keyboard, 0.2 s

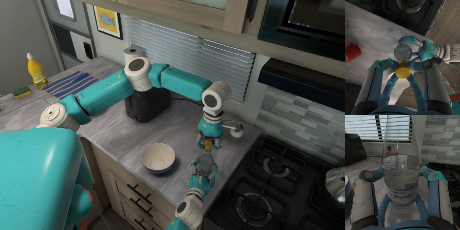R 142 736 539, 37 11 92, 63 70 -33, 77, tips 0 -47 124, 41 0 123, 0 44 123, -45 0 123. L 134 594 538, -1 100 0, 47 1 -88, 24, tips 0 19 120, 18 0 120, 0 -18 120, -19 0 120. Camera 819, 1 65 76, 100 -1 0

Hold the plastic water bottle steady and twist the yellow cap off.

R> x15 thumb 1 -5 0 index 9 -2 3 middle 4 13 5 ring -13 -2 3 L> a9 r19 w4 e1 x15 middle 0 -1 1
